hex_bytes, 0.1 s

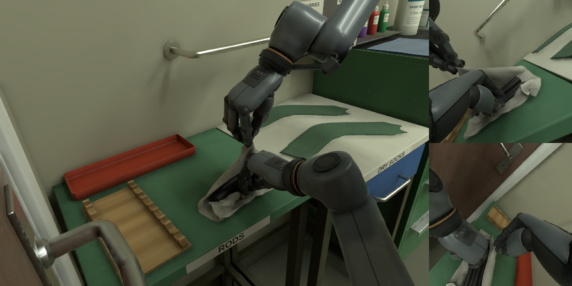R 48 275 517, -10 99 14, -83 -1 -56, 0, tips 15 43 123, 24 50 125, 6 48 125, -13 48 121. L 65 403 530, -31 88 36, 57 48 -67, 0, tips 15 -48 122, 24 -53 125, 6 -51 125, -13 -47 121. Camera 425, -3 48 88, 100 7 0

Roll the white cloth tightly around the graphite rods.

80B8117FE800800800FFF800800800800800800800800800800800800800800800800800800FFF800800800800800800800800800800800800
